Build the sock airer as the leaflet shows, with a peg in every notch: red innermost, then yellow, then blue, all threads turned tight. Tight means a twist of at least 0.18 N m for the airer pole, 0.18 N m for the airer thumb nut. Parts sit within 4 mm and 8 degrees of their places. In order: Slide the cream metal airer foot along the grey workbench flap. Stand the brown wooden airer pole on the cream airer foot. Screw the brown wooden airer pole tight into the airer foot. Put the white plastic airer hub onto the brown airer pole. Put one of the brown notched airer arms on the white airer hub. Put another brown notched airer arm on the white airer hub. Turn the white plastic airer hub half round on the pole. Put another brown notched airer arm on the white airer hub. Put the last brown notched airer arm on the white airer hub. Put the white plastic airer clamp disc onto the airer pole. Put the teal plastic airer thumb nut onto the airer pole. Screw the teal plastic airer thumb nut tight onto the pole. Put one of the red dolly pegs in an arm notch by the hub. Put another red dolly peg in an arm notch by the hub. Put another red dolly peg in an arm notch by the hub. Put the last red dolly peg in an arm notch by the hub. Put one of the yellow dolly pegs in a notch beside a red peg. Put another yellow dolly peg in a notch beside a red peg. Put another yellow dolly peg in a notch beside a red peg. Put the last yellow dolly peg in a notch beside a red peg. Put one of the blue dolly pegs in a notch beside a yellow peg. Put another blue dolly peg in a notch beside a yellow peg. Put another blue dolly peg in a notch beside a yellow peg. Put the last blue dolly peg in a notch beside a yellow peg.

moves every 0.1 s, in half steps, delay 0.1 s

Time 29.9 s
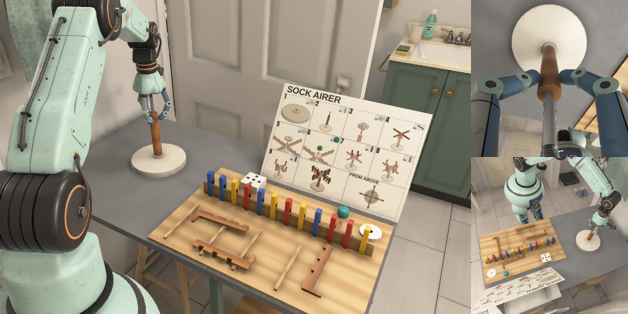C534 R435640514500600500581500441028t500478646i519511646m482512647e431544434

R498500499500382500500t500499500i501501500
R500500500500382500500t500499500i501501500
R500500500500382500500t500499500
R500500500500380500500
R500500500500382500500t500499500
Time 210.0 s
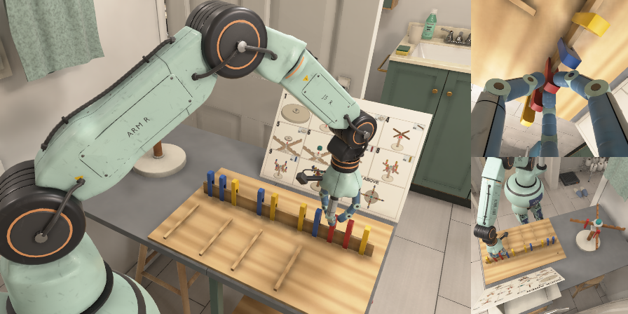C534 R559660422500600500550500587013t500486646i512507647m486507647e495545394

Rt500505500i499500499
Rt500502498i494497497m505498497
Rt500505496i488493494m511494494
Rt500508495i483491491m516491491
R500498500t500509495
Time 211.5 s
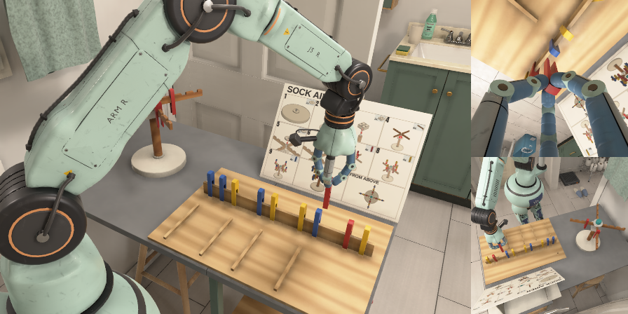C534 R552633427501600501537499593007t500490645i510504646m488505646e484531391

R412452556500478500500
R399458562502476501500
R392462567502476501500
R388462569502476501500i484496491m516496492
R388462569501476503500
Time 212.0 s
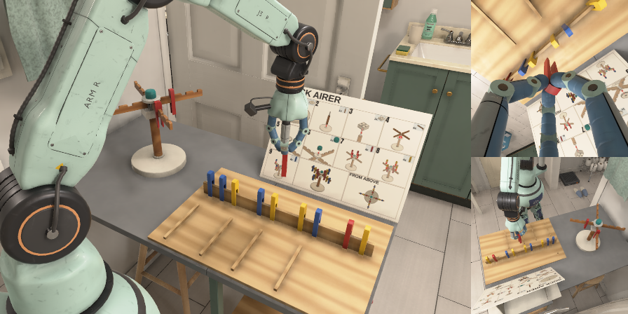C534 R525621442501600501517498599007t500490645i510504646m488505646e466520393

R388464569501478503500
R390464570502478501500
R391464569502476501500
R388464569501476503500t500506497i483496491
R391464569501478503500
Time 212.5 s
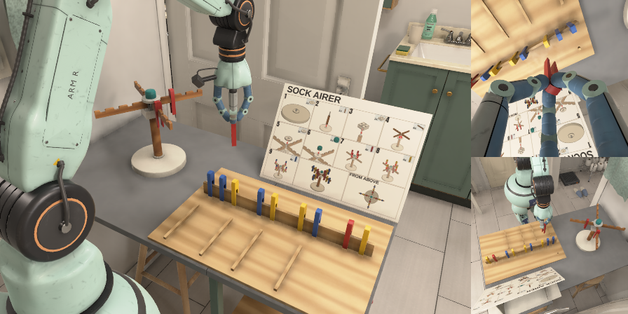C534 R495611461501600502494498600007t500490645i510505646m488506646e450514394

R390464570503476502500
R391464569503476502500
R388464569502476501500
R391466569501478503500
R390468570502478504500
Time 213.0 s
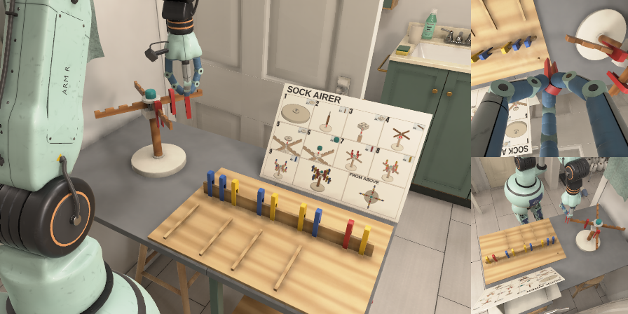C534 R464601479500600503473497596007t500490645i510505646m488506646e439513397

R390474570503478502500
R394488568503480502500
R397504565502482504500
R404522562501486503500t500505498m516496492
R412534556502490501500
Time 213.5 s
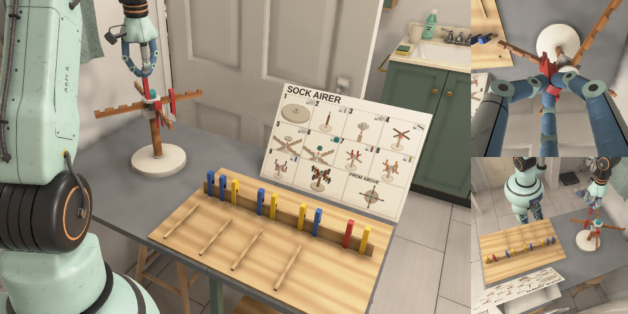C534 R434597497498600505455495589007t500490645i510505646m488506646e431518407

R435534541i482496491
R460528525502498501500
R482516511502498501500m517496492
R495504504
Ri482496491
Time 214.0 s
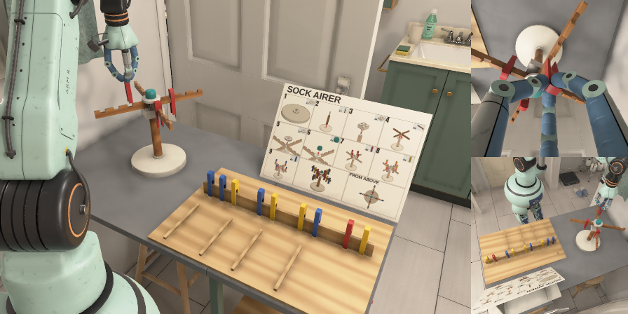C534 R421604505498600505451494587007t500490645i510505647m488506646e426525416

hold
Rt500504498
R500502500
R500504500499502502500i482496491
R500510500499504502500
R500516500497504501500
R500520500
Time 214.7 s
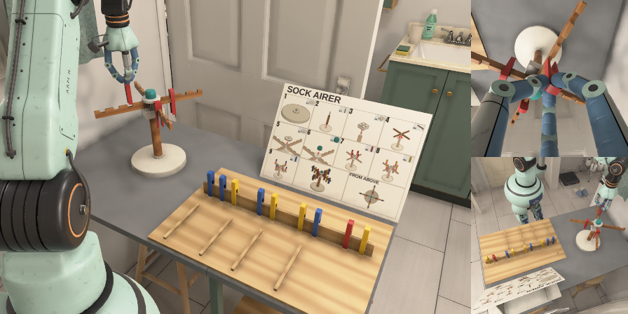C534 R421606505497600505453494588007t500490645i510505647m488506646e426525417

R500524500500502500500
R500534500i482497490
R500542500
R502546501t500503498
R500544500
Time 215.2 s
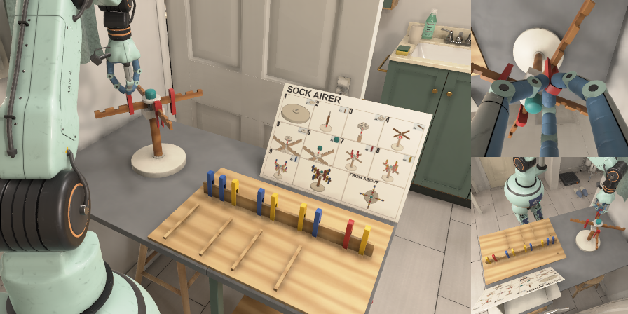C534 R421615505497600504454495589007t500490645i510506647m488506646e426527419

R500532500
R500520500m518496491
R500510500
hold
hold
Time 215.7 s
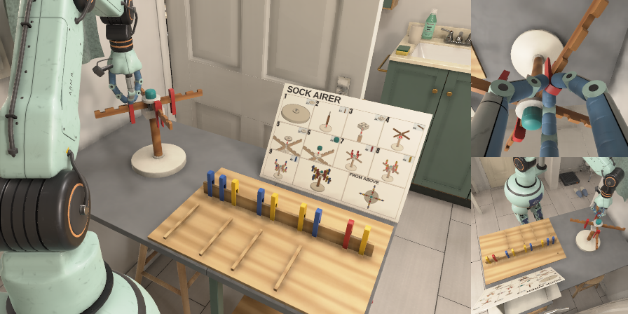C534 R421621505497600504454495589007t500490645i510506646m488506646e426529421

hold
R500502500t500502499i491498496m509498496
R500500500t500501500i499500500m501500500
R500490500t500498500i502501500m498501500
R501476498t500496500i503502500m497502500
R505458496500498500500t500490500i507505499m494504499
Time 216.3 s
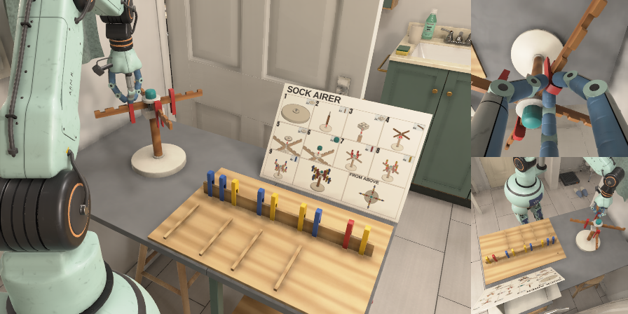C534 R421620505497600504454495589011t500489645i512506647m486507647e426528421

R511444493500494500500t500491501i507505500m494504500
R528450484498488499500i505503500m497502500
R549468471499484497500
R574496455499482497500t500499501
R597516441499478497500
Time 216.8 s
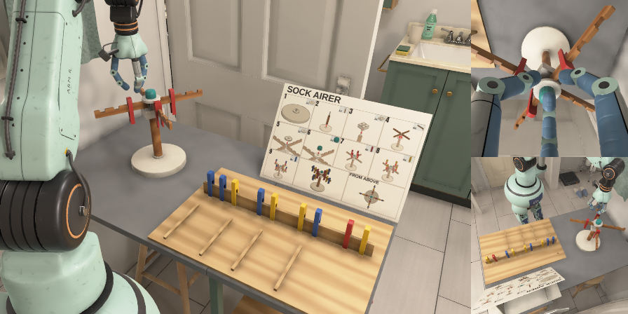C534 R430609500498600504446495584026t500480646i519511647m481511646e428524415

R605528434498478499500t500499500
R612534431498476499500
R613538429498476496500
R613538429498476496500
R612536431499476497500
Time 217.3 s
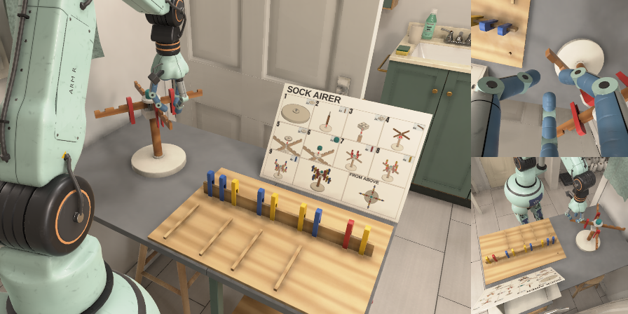C534 R460617482498600503429497570027t500478646i519511647m481510646e438518405

R615536430499476497500
R612536431498478496500
R612538431498478496500
R614538432499476497500
R612536431498476499500
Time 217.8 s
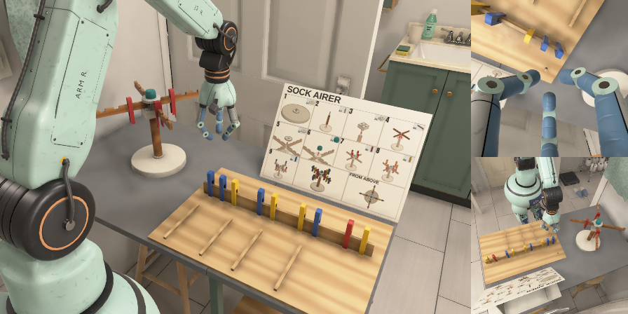C534 R491627463499600502415498553027t500478646i519511647m481510646e450518401

R615538430497476498500
R614538432498476496500
R614538432499476497500
R611536432499478497500
R615536430499478497500
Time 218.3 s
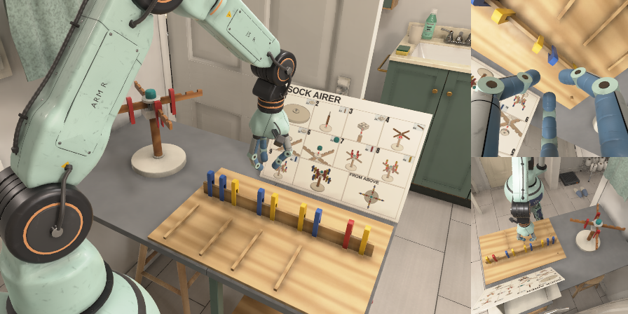C534 R522638445499600501405499532027t500478646i519511647m481510646e466523399

R615536430499476497500
R614538432499476497500
R614538432499476497500
R613538433498478499500
R601534441498480499500
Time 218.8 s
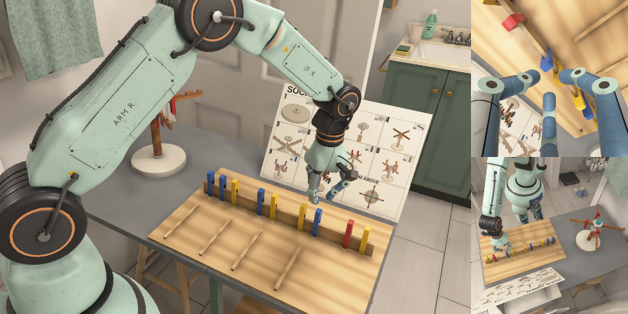C534 R553648426500600501401500511027t500478646i519511647m481510646e486535394

R577526455499484497500
R549516471499490497500
R523506488
hold
R500500500501500498500
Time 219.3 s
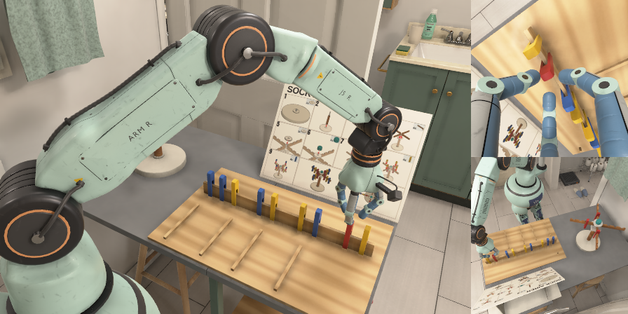C534 R568653417500600500400500500027t500478646i519511647m481510646e498546390

hold
hold
R499506502
R499514502
R500524500
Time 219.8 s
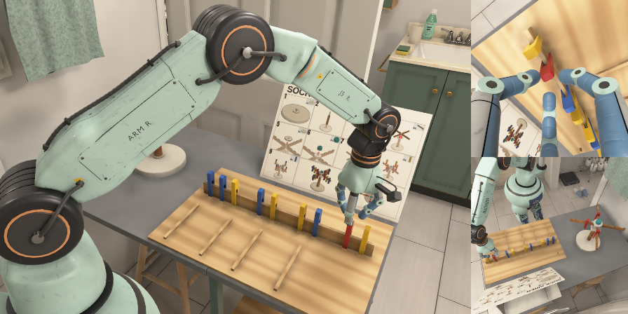C534 R568654417501600500400501500027t500478646i519511647m481510646e498545390

R500532500t500504500i495498500m504498500
R500528500
R500518500t500504500i495498500m504498500
R500508500t500504500i495497500m504498500
R500504500t500504500i495497500m504498500
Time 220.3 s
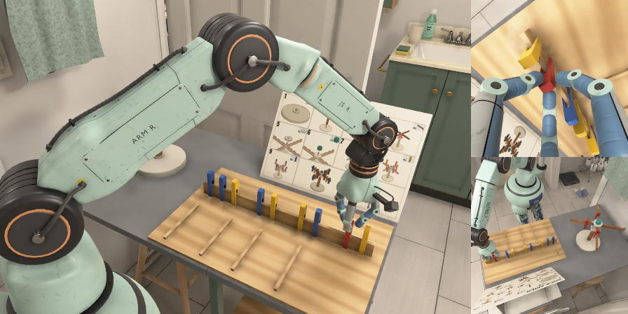C534 R568660417501600500400501500018t500483646i514509647m485508647e499549391

Rt500504500i495497500m504498500
Rt500505500i495497500m502499500
Rt500501500i498499499m502499499
Rt500504498i494496496m507495496
Rt500508495i489493492m513492492
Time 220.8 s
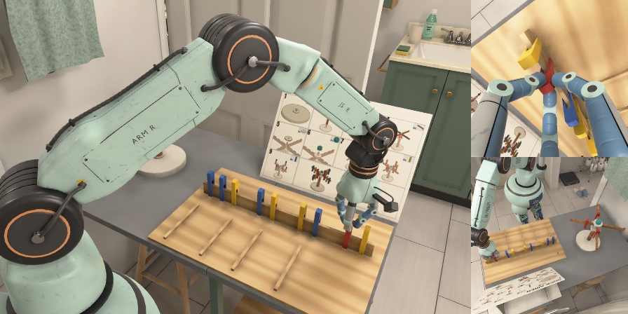C534 R568660417501600500400501500011t500486647i510506647m487508647e500549391

Rt500511494i487493492m514491491
R500498500i488494493m513491492
R500488500i489494493m511491493
R500474500
R500454500i490494494m511490493
R499438502500502500500
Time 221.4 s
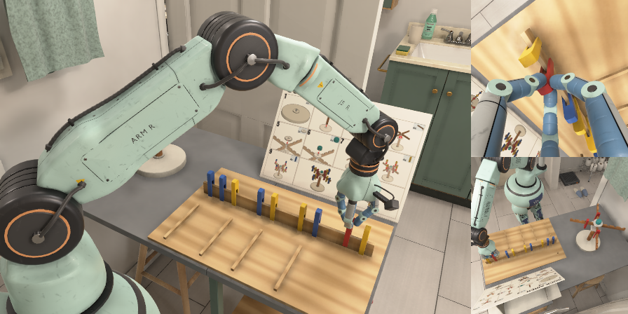C534 R568658417501600500400501500007t500487646i507504645m490508646e499548391

R488430509
R476426518500504500500
R457430535500506500500i492496495m511489493
R437440549500508500500
R419450564500508500500
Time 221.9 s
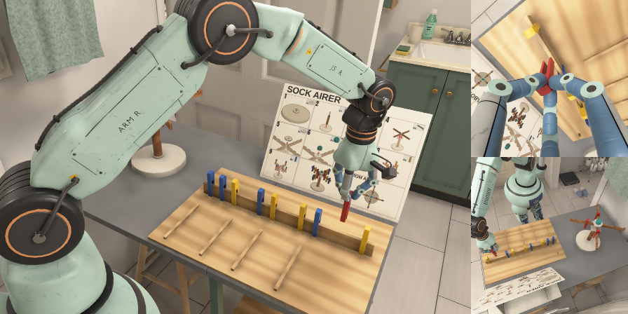C534 R562639421501600501400501504006t500487646i507504645m489507646e490537390

R406456575500510500500
R397460582500510500500
R395462582502510501500i493496496m510488493
R396462581502510501500
R395460582502510501500
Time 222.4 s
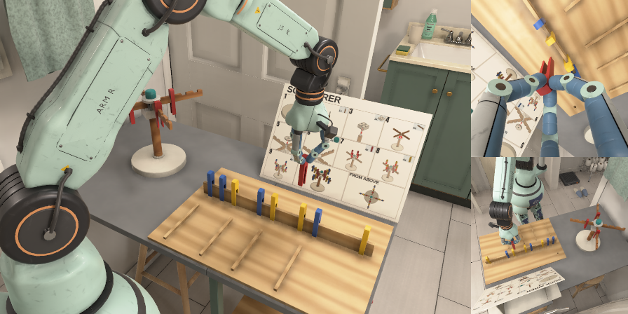C534 R537627441503600501401502512006t500487646i507504645m489507646e472525395

R395460582503510499500
R395460582503510499500
R396462581503510502500
R398462580503510502500t500511494m511488492
R397460582503510502500
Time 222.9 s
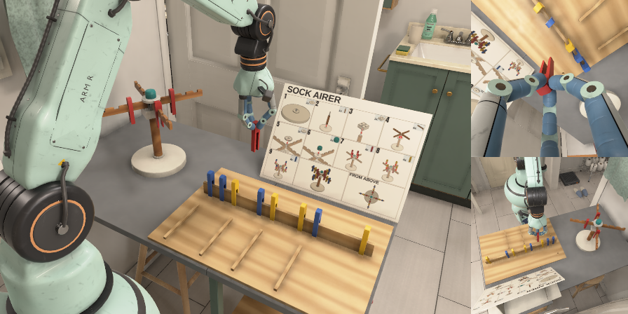C534 R508616463504600503403503522006t500487646i506504645m489507646e456518399

R397462582503510502500i494497497
R397462582503510502500
R397462582503510502500
R400462581503510502500
R398462580505510503500m510487492
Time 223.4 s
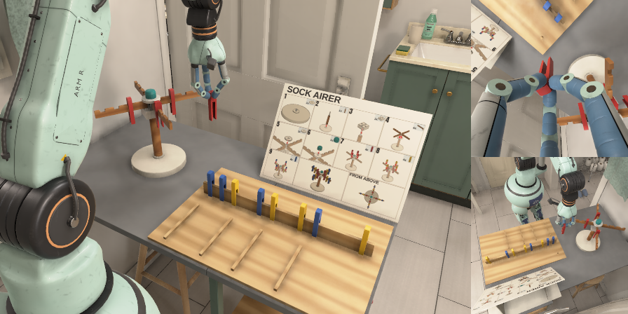C534 R479605485504600505405502532006t500487646i507504645m489507646e445518404

R397460582505510503500
R396462581505510503500
R397464582505510503500i495498498
R401466579505510503500
R410476572505510503500
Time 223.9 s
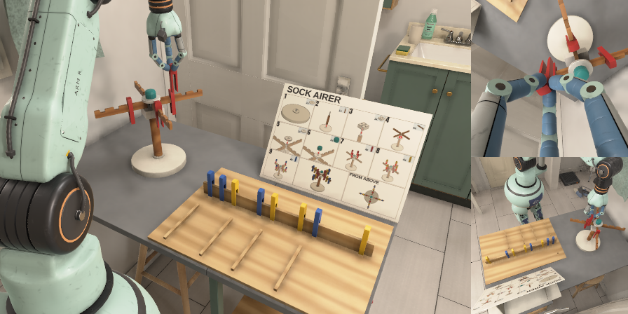C534 R450595507503600508409499541006t500487646i506504645m489506646e436525416

R419490564504510505500
R435510552504510505500
R450526543504508505500
R465540533503506502500t499511494i496497497
R478550522503504502500t499508496i499499499m507491494
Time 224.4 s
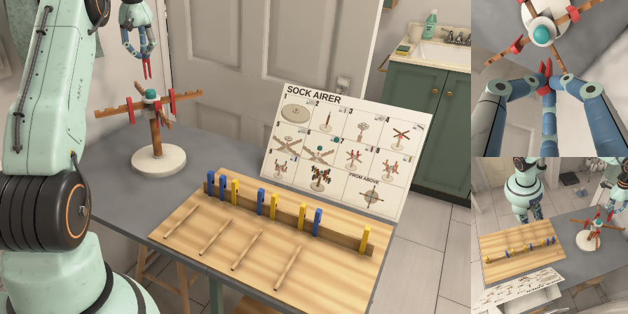C534 R430594523501599511413495549006t500487646i506504646m489506646e428537429

R490548513502504501500t499508496
R498534503502502501500t499509495m509490493
R500518500m508490494
hold
Rt499509496
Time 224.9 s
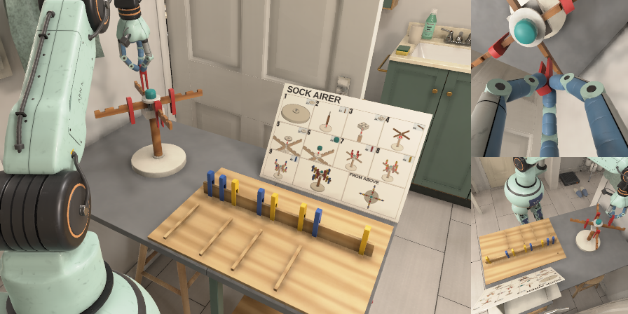C534 R427604526500599513414494551007t500487646i507504645m489506646e427540431

Rt499509496
hold
R500502500501496503500
R498506499501492503500
R498510499501492503500
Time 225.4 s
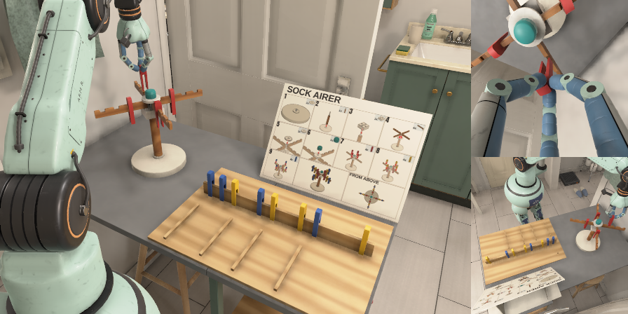C534 R427604526499599513414493550007t500487646i507504645m489506646e427540431

R500516500
R501520503
R499526502
R498534503
R498542503
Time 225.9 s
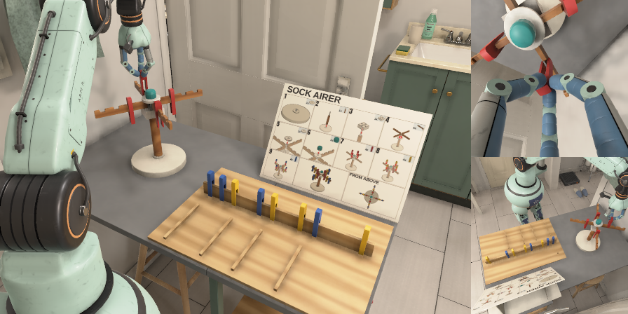C534 R426609526498599513412492547007t500487646i507504645m489506646e428540431

R498544503
R497542505
R498532503
R499520502
R500508500
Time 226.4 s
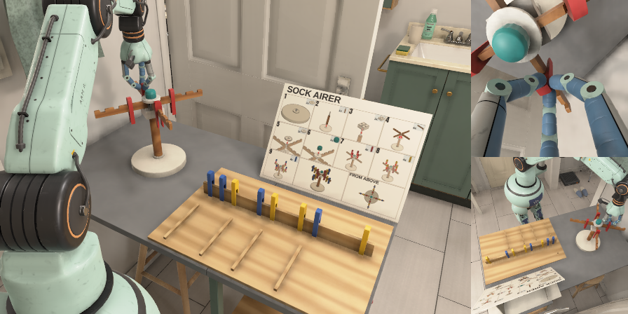C534 R426620527498599513412492547007t500487646i507504645m489506646e427543433

hold
R500500500
hold
Rt499507497i499499500m506493496
Rt500502499m502497499
Rt500499500i501501500m499500500
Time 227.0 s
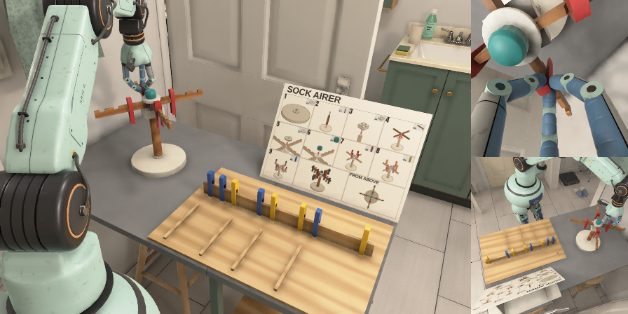C534 R426621527498599513412492547007t500486646i507504646m489506646e427543433

R500494500t500497500i503502500m497501500
R501482498500498500500t500495500i505503500m496502500
R500462496t500493500i510505501m493504500
R500442496500496500500t500495500m495503500
R502430497499494497500t500498500
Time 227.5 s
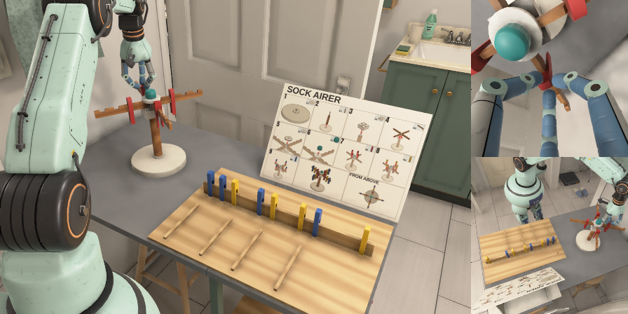C534 R426617527498599513412492547018t500481646i512507646m484509646e427542432

R505424496498492496500i503502500
R510438490497490498500
R520456482497490498500
R531476470497490498500
R542494460497488498500
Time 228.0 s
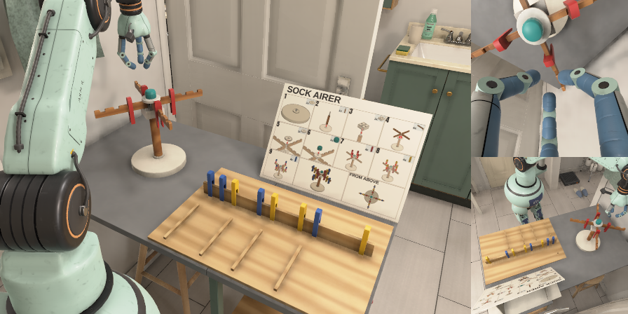C534 R428600524499599511408494540027t500479646i518510646m481511646e428539430

R552516449497486498500
R563534439495486497500
R570552432495488497500
R576562424497488498500
R579566423497486498500
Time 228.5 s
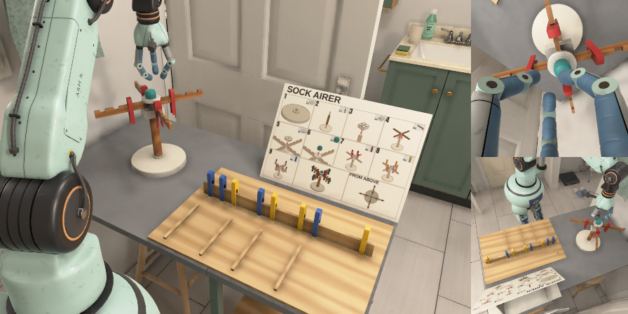C534 R444606510500600508404497528027t500479646i518510646m481511646e434528419

R578566425495486497500
R579568423495486497500
R578566425497488498500
R580568422496488500500
R579568423496488500500
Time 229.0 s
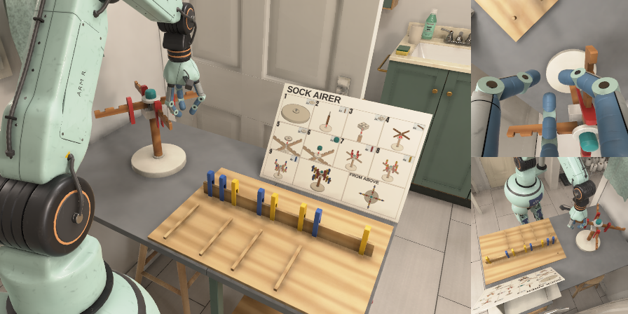C534 R465624489500600505401499516027t500479646i518510646m481511646e442522411

R580568422497488498500
R579568423497488498500
R579568423496488500500
R578568425496488500500
R564556438497492498500
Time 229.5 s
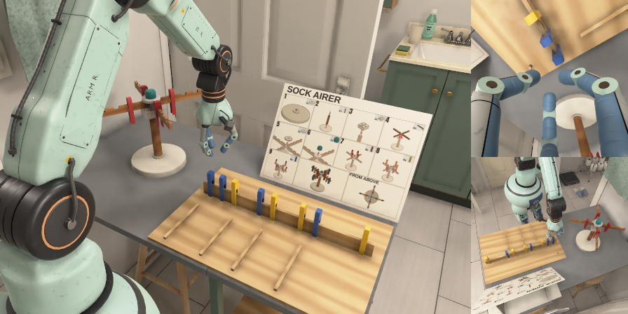C534 R487643468500600502400499504027t500479646i518511646m481511646e454524409

R549544452
R527524474
hold
hold
R499498502500498500500
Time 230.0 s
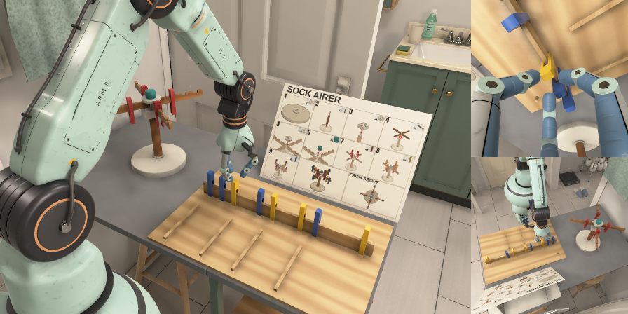C534 R499653457500600500400500501027t500479646i518511646m481511646e461527409

R500500500
hold
hold
R500506500
R500514500
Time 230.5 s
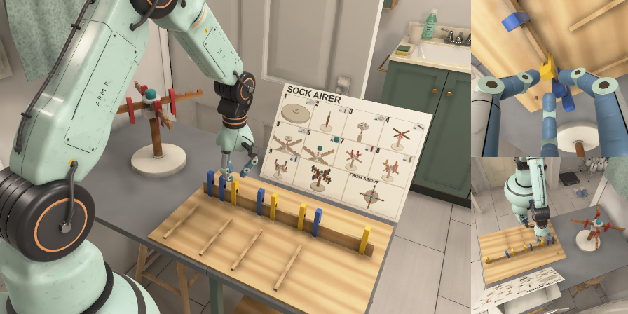C534 R498653457500600500400500500027t500479646i518511646m481511646e461527409

R500524500
R498532499t500504500i496498500m503498500
R498528499
R500518500t500504500i496498500m503498500
R500510500t500504500i496498500m504498500
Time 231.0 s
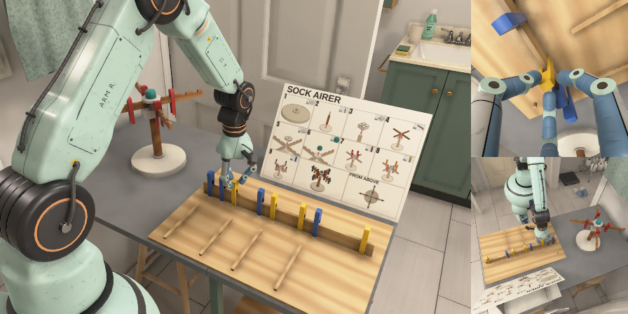C534 R498659457500600500400500500022t500481646i516509646m483510646e463530412

Rt500504500i496498500
Rt500504500i496497500m504498500
Rt500504500i496497500m504498500
Rt500499500i496497500m499500500
Rt500502499i497499499m502498499
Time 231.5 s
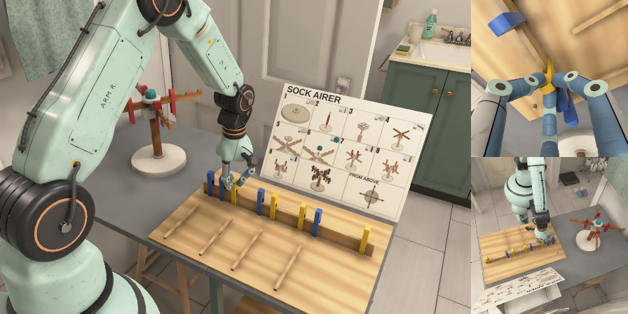C534 R498660457500600500400500500012t500486647i511506647m487508647e464531412

R500500500498500499500t500506497i493496496m508495496
Rt500511495i490495493m513493493
Rt500508496i493496495m510494494
R500498500
R500490500m508492495
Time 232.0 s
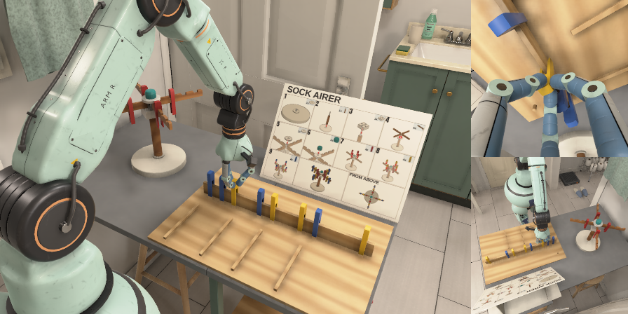C534 R498660457500600500400500500008t500488646i508505645m489508646e463531412

R500478500i493496496
R500460500500502500500
R499444502t500508496m508492495
R494430503500506500500m508491495
R486422508500510500500i493496496m509491494
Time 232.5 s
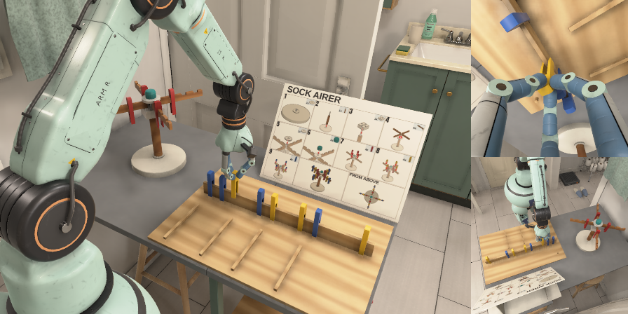C534 R498652457501600500400501501008t500488646i508505645m489508646e461527409

R473422519501514498500t500509496i492495496m510490494
R461426528501518498500t500510495i491495495m511490493
R444428537500520500500
R430428545500522500500
R418432554501524498500i492495495m511490493
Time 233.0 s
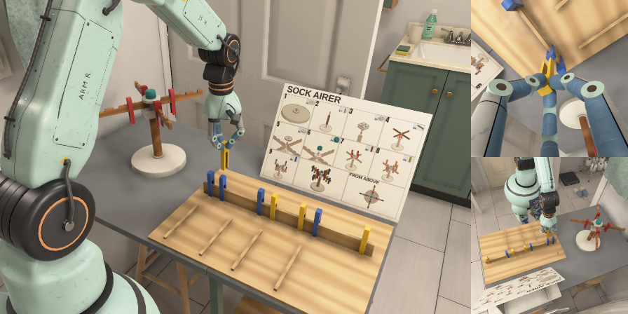C534 R489631463502600501401502515007t500488646i507504645m488507646e451518402

R411436557501524498500
R409434561503524499500
R409434561503526499500
R407434561503526499500m511489493
R410442559504524500500
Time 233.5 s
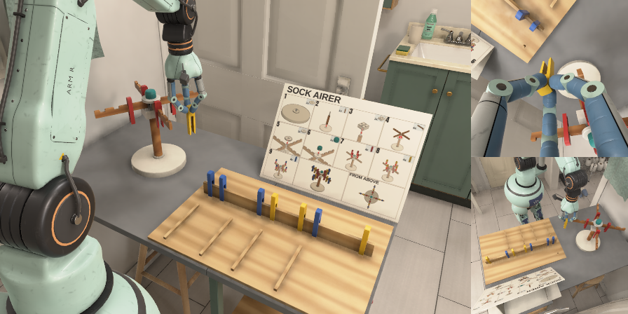C534 R465612479504600502408504538007t500487646i507504645m488507646e439515401

R422464552504520500500
R436486544502512501500
R463500525500506500500
R488502509i493496496m511489492
hold
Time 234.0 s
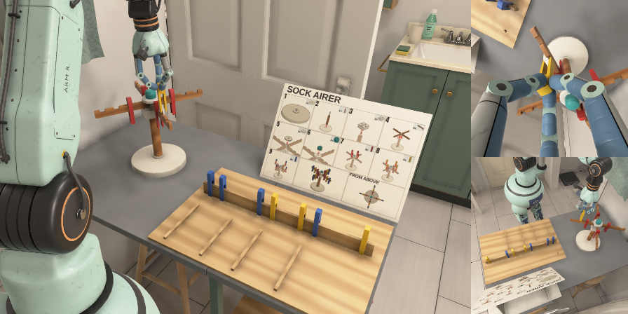C534 R446604491506600503414504552007t500487646i507504645m488507646e433517406

hold
hold
hold
R500502500502498501500
R501506498
R499510497500496500500t499511494i494496496m511488492
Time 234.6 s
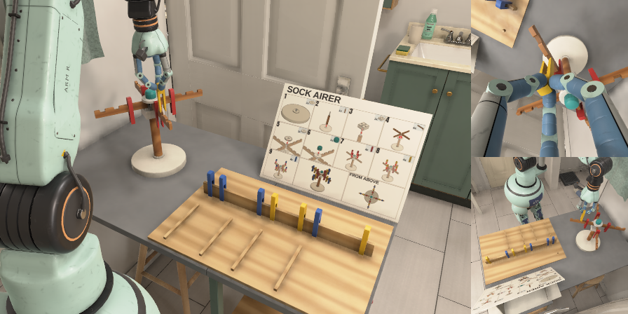C534 R446604491505600503414503551007t500487646i507504645m488507646e433517406

R499514497501494498500
R498520499
R498524499
R500534500t499510495i495497497m510488492
R500542500
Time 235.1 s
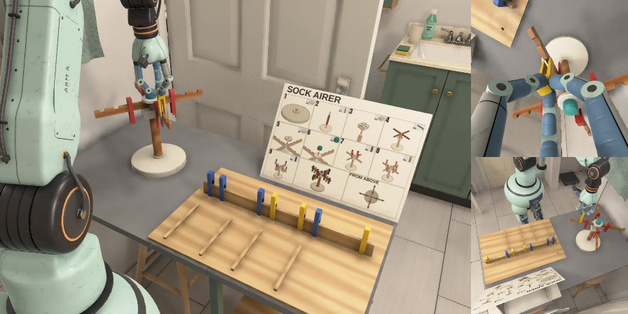C534 R446609490506600504413503549007t500487646i507504645m488507646e433517406

R500546500
R500546500
R500532500
R500520500
R500510500
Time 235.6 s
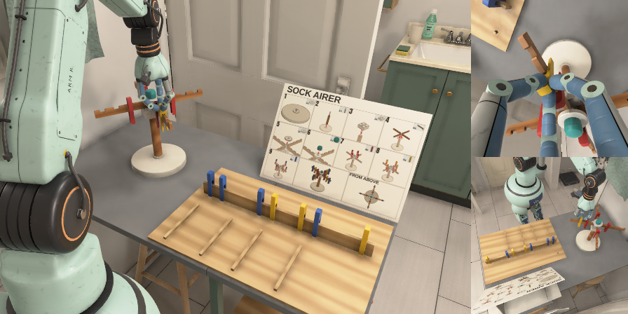C534 R446620490506600504413503549007t500487646i507504645m488506646e433520410

hold
Rt499511495i496497498
hold
Rt499508496i497498498m508492494
R500500500t500503498i499499499m503497498
